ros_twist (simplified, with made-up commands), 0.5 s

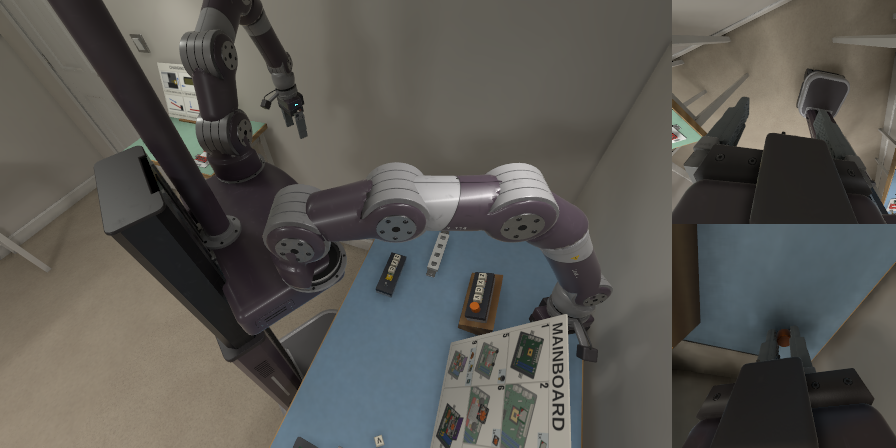R 437 -512 27, -3 -8 -100, 90 -44 1, 19. L 328 426 207, 0 0 -100, 0 -100 0, 94. Base. Camera -35 -540 805, 28 61 -74, 83 -54 -13

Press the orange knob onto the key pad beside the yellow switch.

right_twist: {linear: {x: 0.018, y: 0.056, z: 0.144}, angular: {x: -0.01, y: 0.01, z: 0.03}}
right_gripper: {position: 0.000}
left_twist: {linear: {x: 0.000, y: 0.000, z: 0.000}, angular: {x: 0.00, y: 0.00, z: 0.00}}
left_gripper: {position: 0.094}
cmd_vel: {linear: {x: 0.000, y: 0.000}, angular: {z: 0.000}}
